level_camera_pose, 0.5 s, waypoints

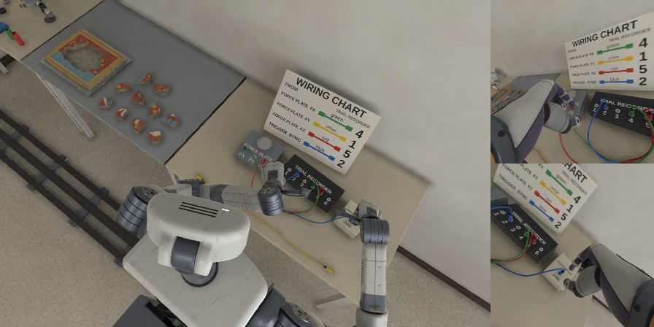R 407 1117 344, -7 100 0, 46 3 89, 10, tips 15 29 124, 15 64 125, 7 44 74, -10 40 66, -22 39 59. L 153 1100 494, 25 93 25, 7 24 -97, 11, tips 15 -29 124, 15 -65 125, 6 -44 74, -10 -40 66, -22 -39 60. Base. Camera 2087, 2 90 44, 100 -2 0
R602779336493600500546503589010t500500500i500500500m500500500r500500500l500500500 L538775373525593525507524403011t500500500i500500500m500500500r500500500l500500500 B500500500

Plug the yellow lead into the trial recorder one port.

R595785316534591477553502585010l501500500 L497778384477591534472527408011i501500500
